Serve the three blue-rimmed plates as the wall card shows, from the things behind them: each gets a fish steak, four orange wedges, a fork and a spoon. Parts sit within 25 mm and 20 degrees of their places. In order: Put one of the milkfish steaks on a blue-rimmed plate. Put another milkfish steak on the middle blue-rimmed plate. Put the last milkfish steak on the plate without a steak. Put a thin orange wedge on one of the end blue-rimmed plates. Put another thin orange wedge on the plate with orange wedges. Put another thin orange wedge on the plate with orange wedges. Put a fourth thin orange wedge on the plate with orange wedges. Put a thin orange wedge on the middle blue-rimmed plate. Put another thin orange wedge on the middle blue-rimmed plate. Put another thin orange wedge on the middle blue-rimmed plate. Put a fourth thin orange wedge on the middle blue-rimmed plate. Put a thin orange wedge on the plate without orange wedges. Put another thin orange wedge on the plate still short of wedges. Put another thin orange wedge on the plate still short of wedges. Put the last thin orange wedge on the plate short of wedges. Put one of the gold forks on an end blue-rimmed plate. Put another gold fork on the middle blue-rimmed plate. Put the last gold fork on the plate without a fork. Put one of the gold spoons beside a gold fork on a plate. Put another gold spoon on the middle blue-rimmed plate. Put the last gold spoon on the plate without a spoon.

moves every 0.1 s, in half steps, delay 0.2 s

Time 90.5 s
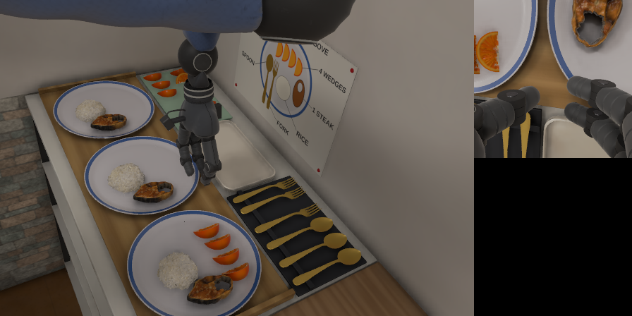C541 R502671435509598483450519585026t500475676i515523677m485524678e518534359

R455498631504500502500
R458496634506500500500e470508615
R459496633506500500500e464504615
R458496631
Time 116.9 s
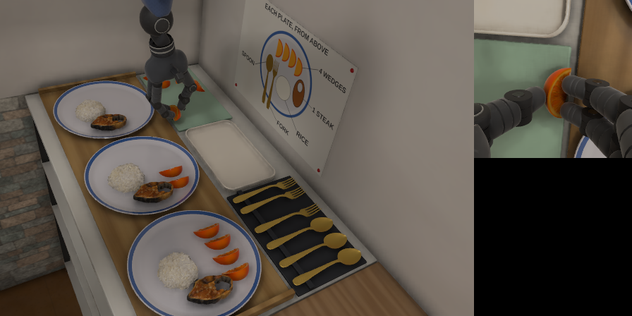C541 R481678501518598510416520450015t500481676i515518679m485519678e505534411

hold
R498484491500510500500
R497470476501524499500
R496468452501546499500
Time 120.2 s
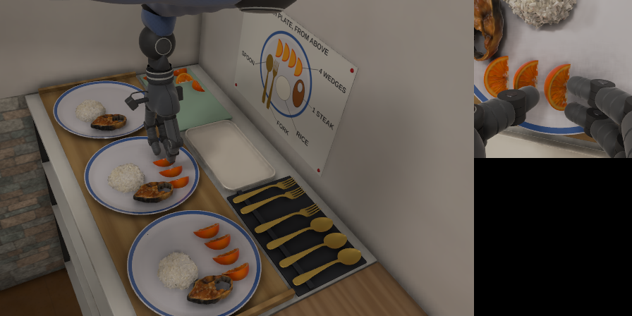C541 R481678456511598483449521583027t500474677i515523678m485524678e513541388

R479484628507504505500e465464598
R476494634508504503500e459470603
R478492638511504503500
R476498634510506505500
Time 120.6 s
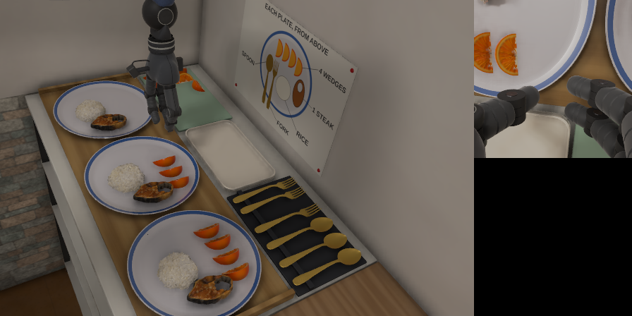C541 R477671479507599486451516586027t500474677i515524678m485524678e508536404

R478496632510506505500e453518584
R477500631511504503500
R478502627511504503500
R479508615510506505500e446524572
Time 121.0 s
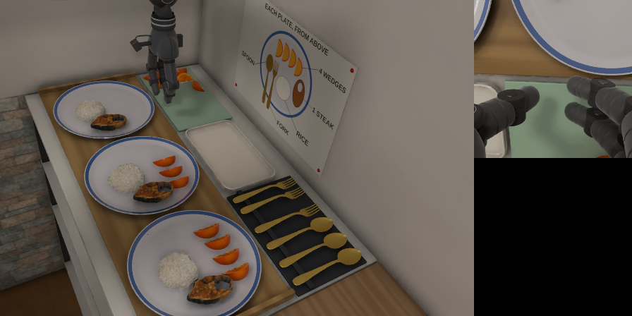C541 R473671509503600492454509588027t500474677i515524678m485524678e498537424

R482516598510504502500e449526563
R488528566508502500500
R493534531
R498520510
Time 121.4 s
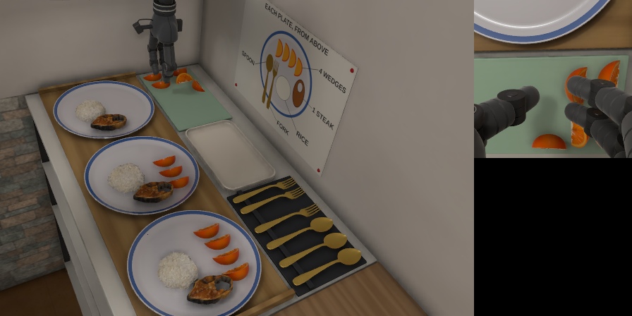C541 R469673535500600498457502590027t500474677i515524678m485524678e486541440

hold
R497498497
hold
hold
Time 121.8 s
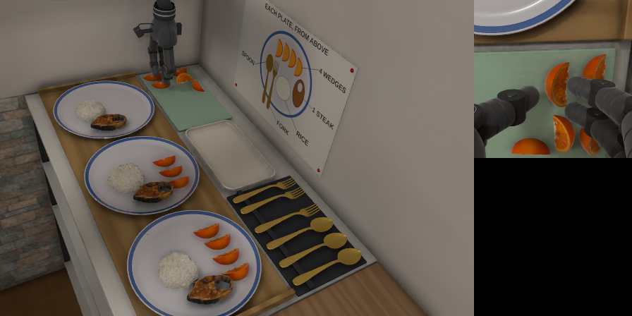C541 R469678540500600499457500590027t500474677i515524678m485524678e483545443

hold
R499512499500498500500t500506500i500495500m500495500
R499524499500496500500
R497524500500496500500t500506500i500495500m500495500
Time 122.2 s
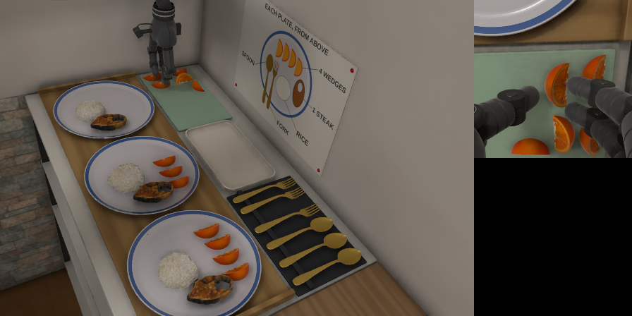C541 R468678540500600500457500590027t500474677i515524678m485524678e483545443

R497514500t500506500i500495500m500495500
R496508498t500506500i500495500m500495500
Rt500506500i500495500m500495500
R500500489500494500500t500503498i500498499m500499499
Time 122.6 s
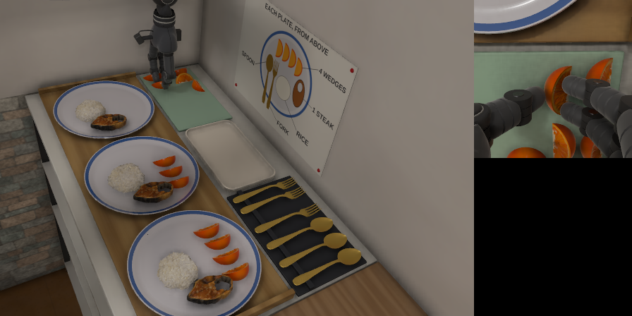C541 R469683540500600500455500589014t500481677i515518678m485518678e482548444

R507500478500484500500t500504498m500498499
R513500464500468500500t500503498
R516500453500454500500i500497499e522478477
R519498444500442500500
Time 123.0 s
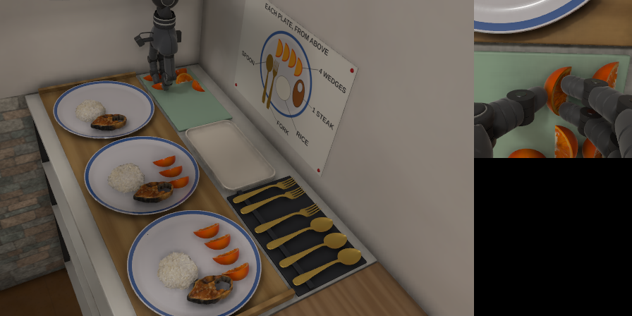C541 R469684538500600500450500587012t500483677i515518678m485518678e484548442

R521498443499430499500
R521500446499426499500
R518500448499426501500e516470479
R518500448499424501500
